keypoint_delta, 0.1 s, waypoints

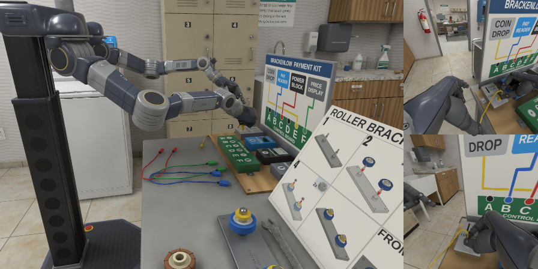R 181 347 1079, -3 76 65, 99 -7 14, 0, tips 17 39 125, 16 55 126, 6 45 63, -10 42 56, -22 41 51. L 142 286 1205, 6 82 -57, -99 0 -11, 72, tips 15 12 123, 15 -106 124, 6 -44 75, -10 -40 66, -21 -39 60. Base. Camera 426, 0 35 94, 100 0 0

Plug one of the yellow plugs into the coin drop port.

R501507501497501499497501499t501524490i504476489m500500500r499502499l500500500 L501500500504500501495501499t500500500i500500500m500501501r500500500l500500500 B500500500
